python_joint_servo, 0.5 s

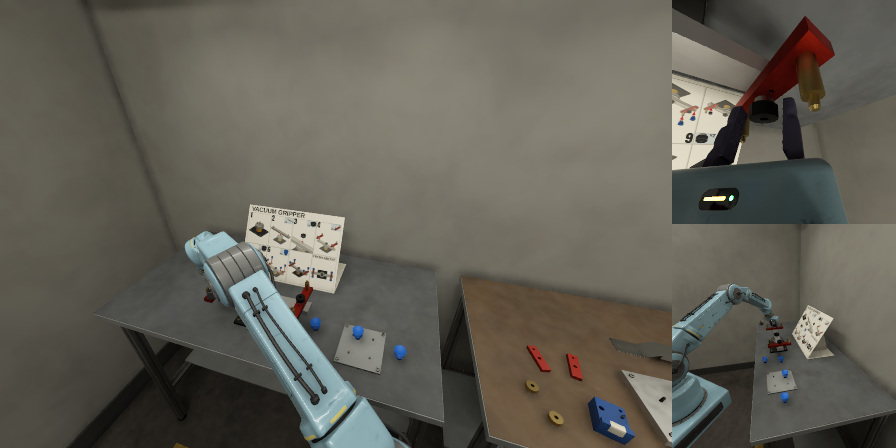R joints -7 59 -7 58 -9 49 -6, 803 39 130, 36 -4 -93, 8 100 -1, 44. Torso joints 584. Base. Camera 11 129 747, 68 -54 -50, -62 -79 0
arm.servo_j([-0.121, 1.036, -0.124, 1.004, -0.162, 0.863, -0.110])
arm.gripper.move(0.044)
torso.move(0.584)
base.move(0.000, 0.000, 0.000)

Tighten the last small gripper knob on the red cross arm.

arm.servo_j([0.155, 1.056, 0.309, 0.993, -0.262, 0.993, -1.065])
